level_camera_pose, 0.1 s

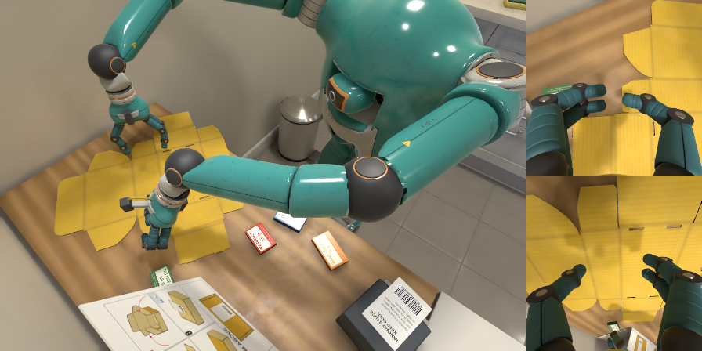R -319 574 530, 5 99 -11, 94 -1 33, 80, tips 0 -49 145, 12 48 147, -12 48 147. L -254 589 282, -52 85 -10, -29 -6 95, 20, tips 0 19 129, 12 -18 131, -12 -18 131. Base. Camera 655, 1 80 60, 100 -1 0
R420643383505599489594499533080t500500500i500500500m500500500 L436647320448585490471494595020t500500500i500500500m500500500 B500500500

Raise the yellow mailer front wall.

R420649383505599489594499534081 L437653320448585489471494595019t500500501
